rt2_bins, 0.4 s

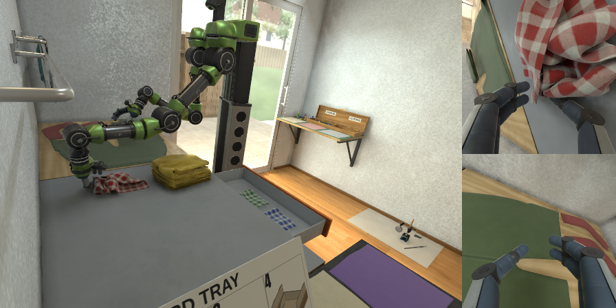R 549 -132 976, 82 0 -57, 33 -82 47, 32, tips 0 -25 146, 12 24 147, -12 24 147. L 618 348 862, -22 -64 -73, 24 69 -68, 30, tips 0 24 146, 12 -23 146, -12 -23 146. Base. Camera 473 1374 1382, -38 -85 -36, -92 36 12

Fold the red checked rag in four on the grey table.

0 128 128 128 128 128 128 191 128 128 128 128 128 128 128 128 128 128 128 128 128 128 128 214 128 124 128 128 131 128 128 131 128 128 128 128
